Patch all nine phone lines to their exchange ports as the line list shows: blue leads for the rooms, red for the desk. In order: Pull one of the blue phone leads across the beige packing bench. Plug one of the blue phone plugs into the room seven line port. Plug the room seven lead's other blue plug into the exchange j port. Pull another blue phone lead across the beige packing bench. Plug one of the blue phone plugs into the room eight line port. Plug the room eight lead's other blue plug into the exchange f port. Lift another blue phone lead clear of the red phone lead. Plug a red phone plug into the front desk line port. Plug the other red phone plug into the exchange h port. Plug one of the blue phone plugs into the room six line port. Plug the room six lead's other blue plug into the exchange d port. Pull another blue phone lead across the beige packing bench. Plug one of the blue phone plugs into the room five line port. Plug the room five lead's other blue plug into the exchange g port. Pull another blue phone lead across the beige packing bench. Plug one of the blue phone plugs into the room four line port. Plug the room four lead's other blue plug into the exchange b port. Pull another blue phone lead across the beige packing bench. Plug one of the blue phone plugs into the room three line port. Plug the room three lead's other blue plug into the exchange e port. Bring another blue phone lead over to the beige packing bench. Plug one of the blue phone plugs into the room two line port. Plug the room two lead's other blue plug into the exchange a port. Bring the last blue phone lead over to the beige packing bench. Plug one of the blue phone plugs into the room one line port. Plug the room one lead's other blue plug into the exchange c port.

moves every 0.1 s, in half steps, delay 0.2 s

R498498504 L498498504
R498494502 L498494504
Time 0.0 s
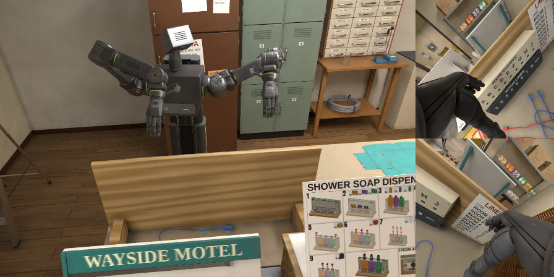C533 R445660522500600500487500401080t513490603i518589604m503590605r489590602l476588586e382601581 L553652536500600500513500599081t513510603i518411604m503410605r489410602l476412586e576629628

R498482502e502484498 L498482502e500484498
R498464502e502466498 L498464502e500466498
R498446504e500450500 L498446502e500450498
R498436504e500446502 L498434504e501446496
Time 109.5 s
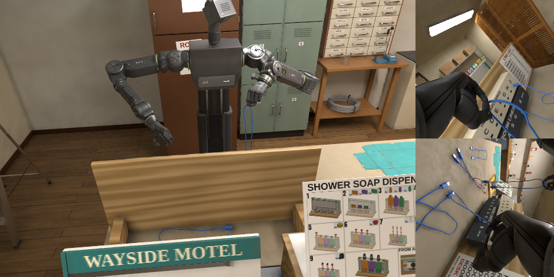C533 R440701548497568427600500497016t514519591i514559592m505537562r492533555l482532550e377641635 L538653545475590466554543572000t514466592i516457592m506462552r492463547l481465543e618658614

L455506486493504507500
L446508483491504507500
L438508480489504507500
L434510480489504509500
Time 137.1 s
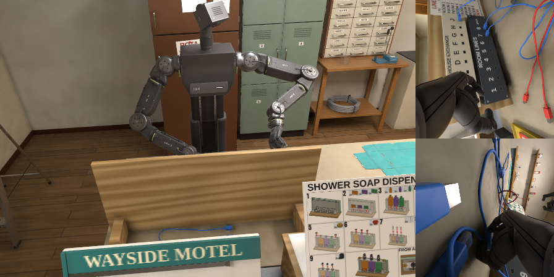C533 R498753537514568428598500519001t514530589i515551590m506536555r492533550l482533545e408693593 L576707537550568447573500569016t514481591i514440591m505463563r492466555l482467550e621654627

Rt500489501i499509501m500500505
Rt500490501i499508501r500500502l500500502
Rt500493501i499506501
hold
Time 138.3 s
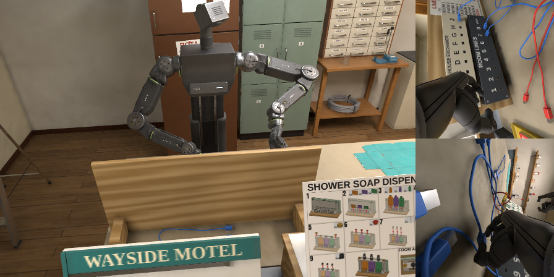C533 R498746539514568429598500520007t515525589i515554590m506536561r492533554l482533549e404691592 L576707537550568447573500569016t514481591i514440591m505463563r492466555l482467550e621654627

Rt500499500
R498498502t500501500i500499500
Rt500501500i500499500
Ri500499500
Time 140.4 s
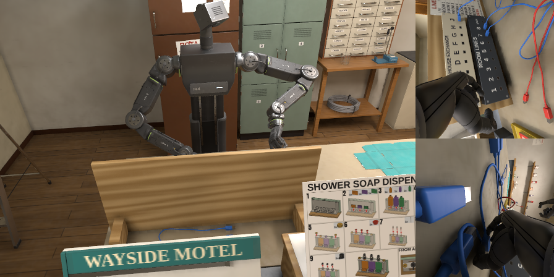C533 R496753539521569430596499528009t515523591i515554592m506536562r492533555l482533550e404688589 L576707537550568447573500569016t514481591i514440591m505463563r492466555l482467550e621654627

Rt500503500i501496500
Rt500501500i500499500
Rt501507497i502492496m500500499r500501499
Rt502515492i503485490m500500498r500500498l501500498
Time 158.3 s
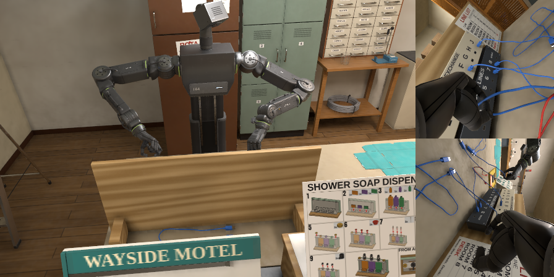C533 R429701528498568427600500497016t514520591i514559592m506537562r492534555l482533550e367641615 L544701535503596472569518570000t515467589i516457591m505462553r491464547l482465543e615663613

L495368505495494526500
L496370503497494524500
L496372503497496524500
L496378503497496524500
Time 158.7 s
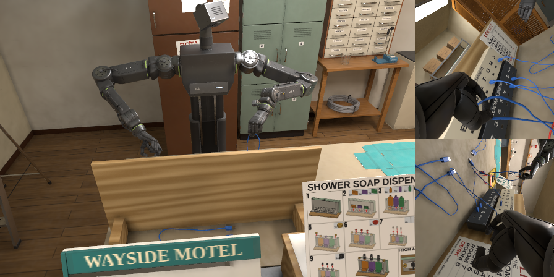C533 R429701528498568427600500497016t514520591i514559592m506537562r492534555l482533550e367641615 L542678536489595469563530572000t515467589i516457591m505462553r491464547l482465543e618655614

L493386505495496522500
L495408505496496518500
L495436505498498512500
L499464504
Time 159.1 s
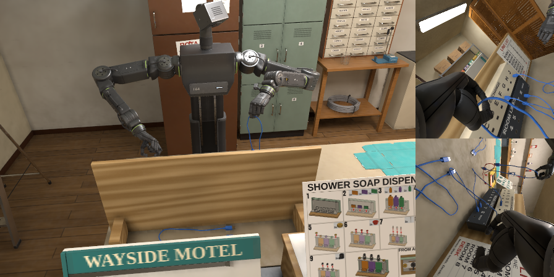C533 R429701528498568427600500497016t514520591i514559592m506537562r492534555l482533550e367641615 L541658536478592467556540573000t515467589i516457591m505462553r491464547l482465543e619651612

L500484502
L500494502500500502500
hold
L502500502
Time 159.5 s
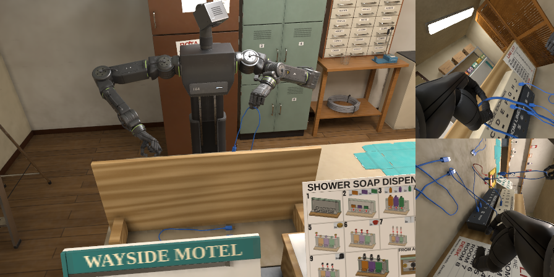C533 R429701528498568427600500497016t514520591i514559592m506537562r492534555l482533550e367641615 L540651536475591467554542573000t515467589i516457591m505462553r491464547l482465543e618650611

hold
hold
hold
hold
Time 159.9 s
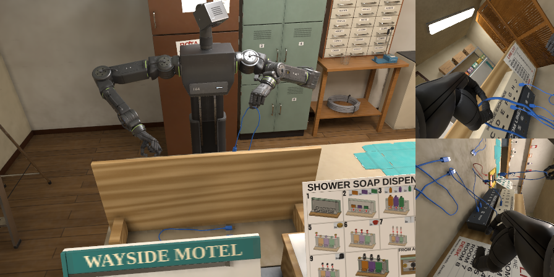C533 R429701528498568427600500497016t514520591i514559592m506537562r492534555l482533550e367641615 L541651536474591466554542573000t515467589i516457591m505462553r491464547l482465543e619650611

hold
hold
hold
hold
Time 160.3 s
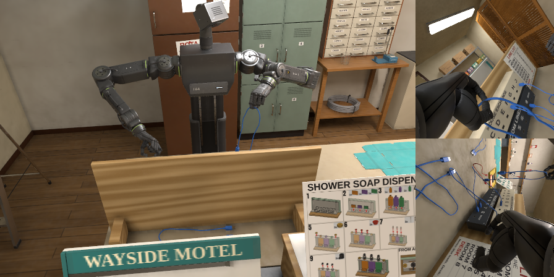C533 R429701528498568427600500497016t514520591i514559592m506537562r492534555l482533550e367641615 L541651536474591466554542573000t515467589i516457591m505462553r491464547l482465543e619650611

hold
hold
hold
hold
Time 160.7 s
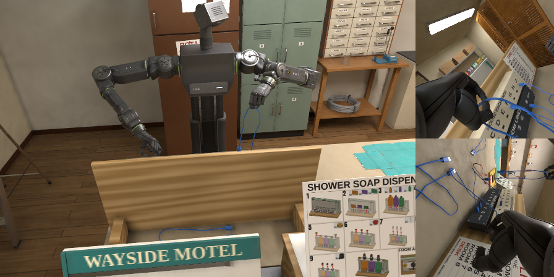C533 R429701528498568427600500497016t514520591i514559592m506537562r492534555l482533550e367641615 L541651536474591466554542573000t515467589i516457591m505462553r491464547l482465543e619650611

hold
hold
hold
hold
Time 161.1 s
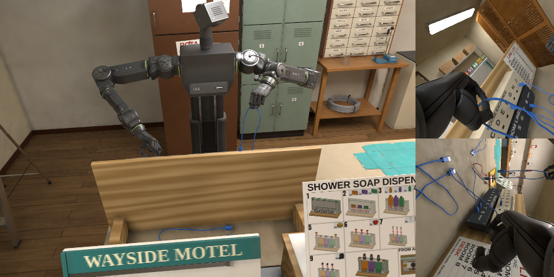C533 R429701528498568427600500497016t514520591i514559592m506537562r492534555l482533550e367641615 L541651536474591466554542573000t515467589i516457591m505462553r491464547l482465543e619650611

hold
hold
hold
hold
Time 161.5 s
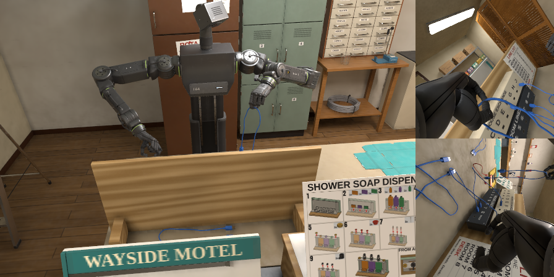C533 R429701528498568427600500497016t514520591i514559592m506537562r492534555l482533550e367641615 L541651536474591466554542573000t515467589i516457591m505462553r491464547l482465543e619650611

hold
hold
hold
hold
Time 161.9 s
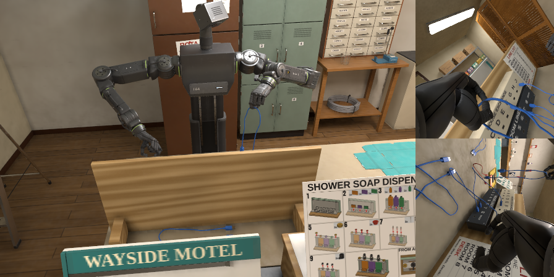C533 R429701528498568427600500497016t514520591i514559592m506537562r492534555l482533550e367641615 L541651536474591466554542573000t515467589i516457591m505462553r491464547l482465543e619650611

hold
hold
hold
hold
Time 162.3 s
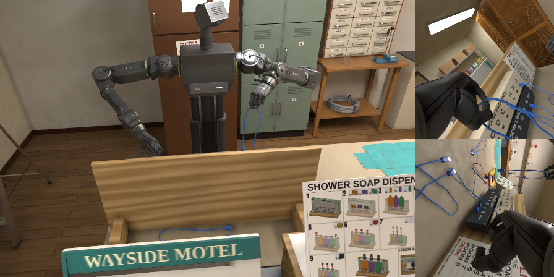C533 R429701528498568427600500497016t514520591i514559592m506537562r492534555l482533550e367641615 L541651536474591466554542573000t515467589i516457591m505462553r491464547l482465543e619650611

hold
hold
hold
hold
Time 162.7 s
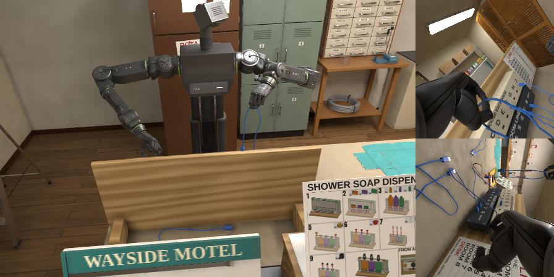C533 R429701528498568427600500497016t514520591i514559592m506537562r492534555l482533550e367641615 L541651536474591466554542573000t515467589i516457591m505462553r491464547l482465543e619650611

hold
R517500506500496500500 L507498505
R539504509502490500500 L515498506500498500500
R577510516502482500500 L529498508500496500500
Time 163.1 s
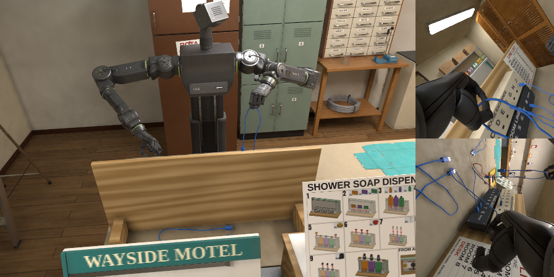C533 R429701528498568427600500497016t514520591i514559592m506537562r492534555l482533550e367641614 L541651536474591466554542573000t515467589i516457591m505462553r491464547l482465543e619650612

R608516520504474502500 L541498509500494500500
R634520523504468502500 L555498513500494500500
R646520525504466502500e539558418 L569500515500492500500
R650520527504464502500 L584500519500490500500
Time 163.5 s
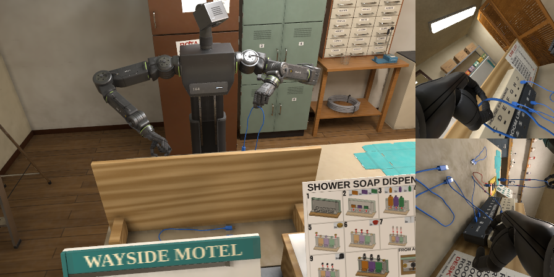C533 R446704531507569428599501511016t514520591i514559592m506537562r492534555l482533550e369648607 L547651537475591466552542574000t515467589i516457591m505462553r491464547l482465543e621646618

R652520527504464502500 L598500520500490500500
R652522529506462501500 L612498524500488500500e502396609
R652520527506462501500 L622496525500486500500
R650520527506464501500 L630494526500484500500
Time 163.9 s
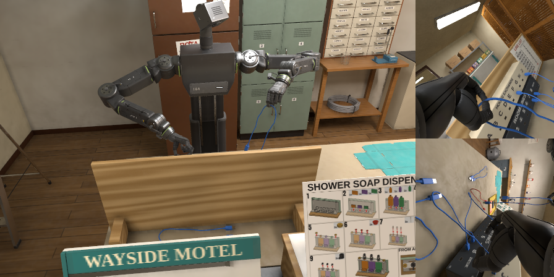C533 R472708535521571433595502532016t514520591i514559592m506537562r492534555l482533550e379658591 L563652540477591465548542577000t515467589i516457591m505462553r491464547l482465543e624631636

R650520525504464502500 L632496527500484500500
R650522527504464502500 L624496526500486500500
R650522527504464502500 L614498524500488500500
R650520525504464501500 L598498522500488498500
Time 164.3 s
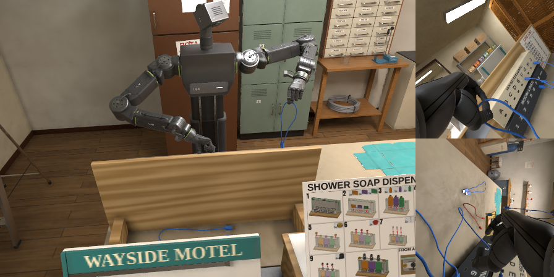C533 R499712539534574442585502552016t514520591i514559592m506537562r492534555l482533550e397668576 L586651544480591462540542581000t515467589i516457591m505462553r491464547l482465543e621620652

R648522525504464501500 L582500518500490498500
R644526524504464501500 L566498516500492498500
R634536523504466501500 L553498513500494498500
R604554519504474501500 L539498511
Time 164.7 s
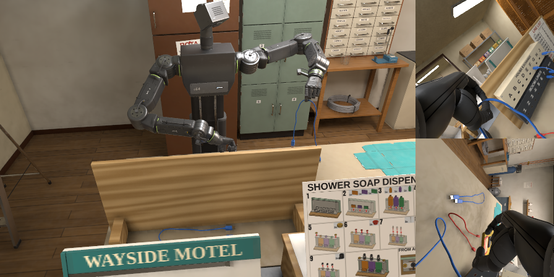C533 R526716544545576453572501569016t514520591i514559592m506537562r492534555l482533550e420673566 L602651548483591461535543583000t515467589i516457591m505462553r491464547l482465543e620621657

R571570513502482500500e588532505 L525498509500496500500
R535568508e553528513 L511498505
R512552503
R500530502
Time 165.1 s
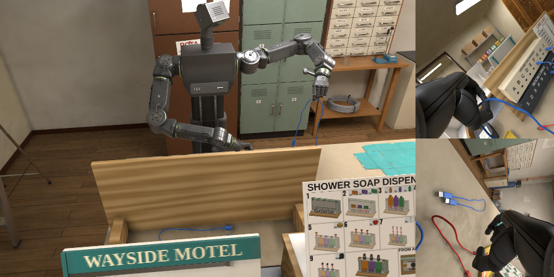C533 R542727547550577460562500578016t514520591i514559592m506537562r492534555l482533550e437678565 L608651549484591461533542584000t515467589i516457591m505462553r491464547l482465543e619621659

hold
hold
hold
L498498504
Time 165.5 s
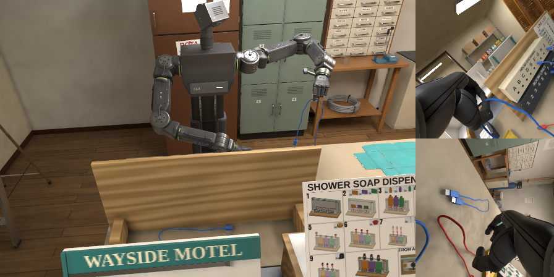C533 R542731547550577460562500578016t514520591i514559592m506537562r492534555l482533550e438679566 L608651549484591461533542584000t515467589i516457591m505462553r491464547l482465543e619621659

hold
hold
R496498501 L496496503
R494498501 L494496503
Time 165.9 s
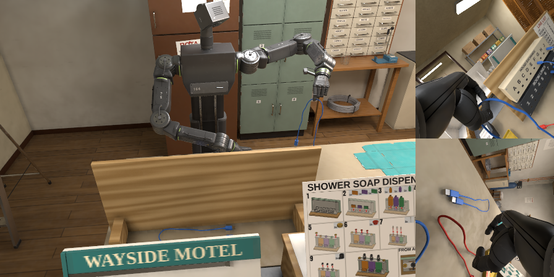C533 R542731547550577460562500578016t514520591i514559592m506537562r492534555l482533550e438679566 L608651549484591461533542584000t515467589i516457591m505462553r491464547l482465543e619621659

hold
hold
hold
R498498502
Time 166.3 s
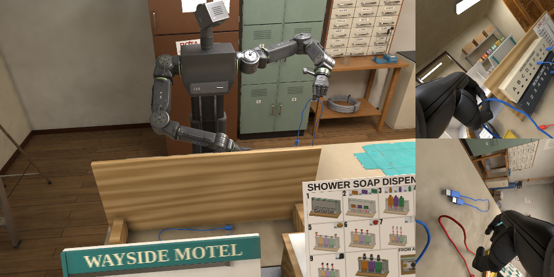C533 R541731547550577460562500578016t514520591i514559592m506537562r492534555l482533550e438679566 L607651549484591461533542584000t515467589i516457591m505462553r491464547l482465543e619621659

hold
hold
hold
hold
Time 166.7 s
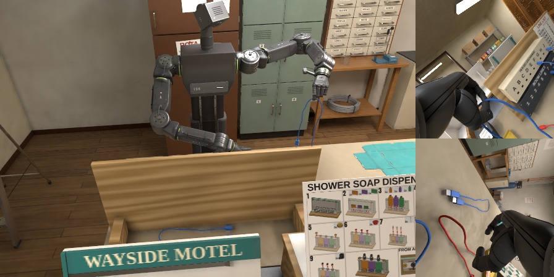C533 R541731547550577460562500578016t514520591i514559592m506537562r492534555l482533550e438679566 L607651549484591461533542584000t515467589i516457591m505462553r491464547l482465543e619621659

hold
hold
hold
hold
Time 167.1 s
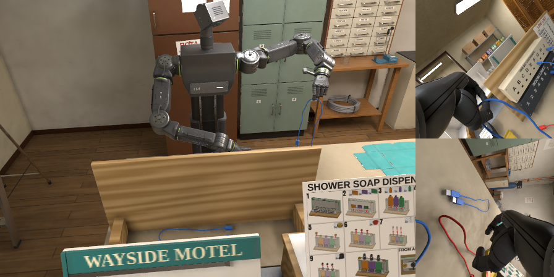C533 R541731547550577460562500578016t514520591i514559592m506537562r492534555l482533550e438679566 L607651549484591461533542584000t515467589i516457591m505462553r491464547l482465543e619621659

hold
hold
hold
hold
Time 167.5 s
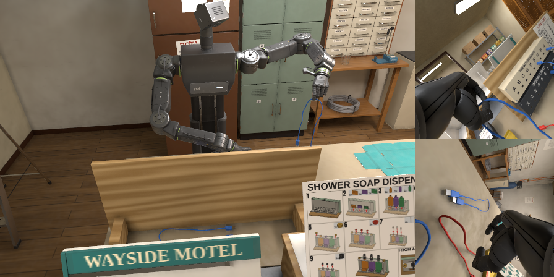C533 R541731547550577460562500578016t514520591i514559592m506537562r492534555l482533550e438679566 L607651549484591461533542584000t515467589i516457591m505462553r491464547l482465543e619621659

hold
hold
hold
hold
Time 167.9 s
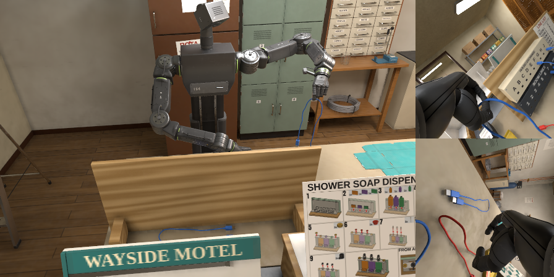C533 R541731547550577460562500578016t514520591i514559592m506537562r492534555l482533550e438679566 L607651549484591461533542584000t515467589i516457591m505462553r491464547l482465543e619621659

hold
hold
R495504505t500503500i500497500
R491514509t500503499i500497499
R486528516500498498500t500509497i501492497m500500498r500500498l500500498
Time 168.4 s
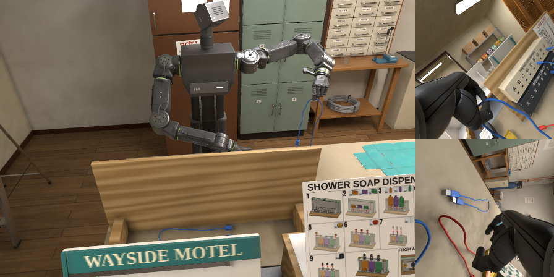C533 R541731547550577460562500578016t514520591i514559592m506537562r492534555l482533550e438679566 L607651549484591461533542584000t515467589i516457591m505462553r491464547l482465543e619621659

R482540518t500501499i500498499m499500500r500499500l500500499
R484542516t500506498i501493498m500500499r500500499l500500499
R491540511500498500500t500497501i499502502m500500501r500500501l500500501
R495528505m500500501
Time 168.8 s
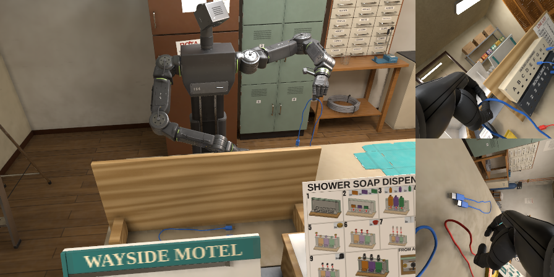C533 R539736549551577461562500579007t514525589i515554590m505536561r492533555l482533549e436683569 L607651549484591461533542584000t515467589i516457591m505462553r491464547l482465543e619621659

R498518502i499504502
R498508500
hold
hold
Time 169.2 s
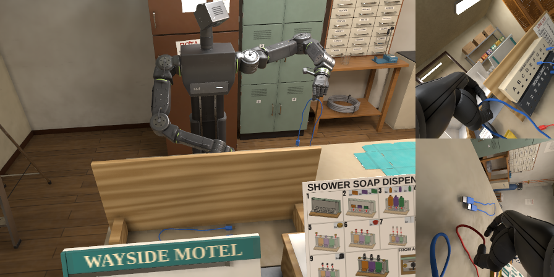C533 R538741549551577461561500579010t514523590i514555592m505536562r492534555l482533550e437685571 L607651549484591461533542584000t515467589i516457591m505462553r491464547l482465543e619621659

Rt500502501i500497500
Rt500504501i500495500
Ri501495500
Rt501503500i501495500
Rt500502500i501495500
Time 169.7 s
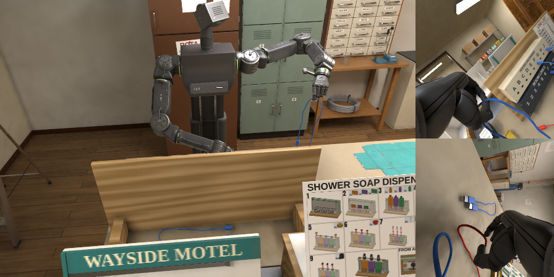C533 R538741549551577461561500579007t514525591i515553592m505536562r492534555l482533550e437685571 L607651549484591461533542584000t515467589i516457591m505462553r491464547l482465543e619621659

Rt500502500i500495500
Rt500502500i500495500
Rt500503499i501495499
Rt500504499i501496499
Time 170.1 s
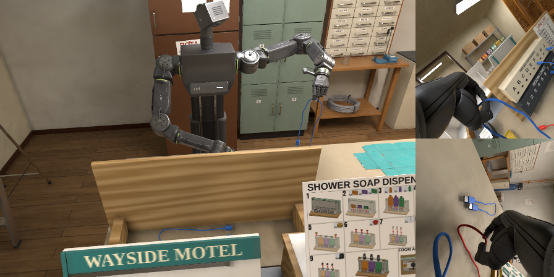C533 R539741549551577461561500579001t515528591i515547592m505536562r492534555l482533550e437685571 L607651549484591461533542584000t515467589i516457591m505462553r491464547l482465543e619621659

Rt500504500i501497499
Rt500504500i500496499
Rt500504500
Rt500505499i500495498
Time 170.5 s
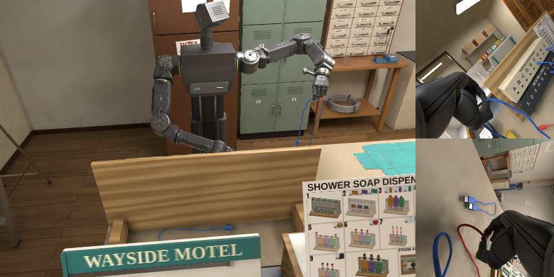C533 R539741549551577461561500579000t515531591i516543592m505536562r492534555l482533550e437685571 L607651549484591461533542584000t515467589i516457591m505462553r491464547l482465543e619621659

Rt500505497i501495497
Rt502513492i503487491m500500498r500500498l501501498
Rt504520485i505481484m500500497
Rt504521484i505481483r500500497
Rt504521485m500500497l500500498
Rr500500498l500500498
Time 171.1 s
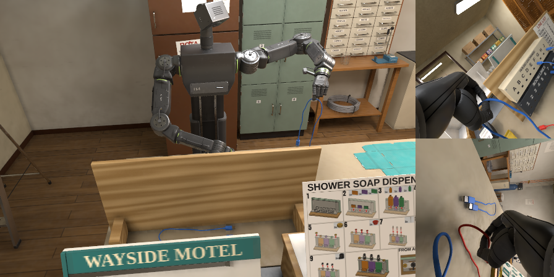C533 R539741549551577461561500579000t515534590i516540590m505536560r492534554l482533548e437685571 L607651549484591461533542584000t515467589i516457591m505462553r491464547l482465543e619621659

R498490502i505482484m500500497r500500498
R498478502r500500498l500500498
R500452502500504498500m500500497r500500498
R500430502504510497500r500500498l500501498e483468476
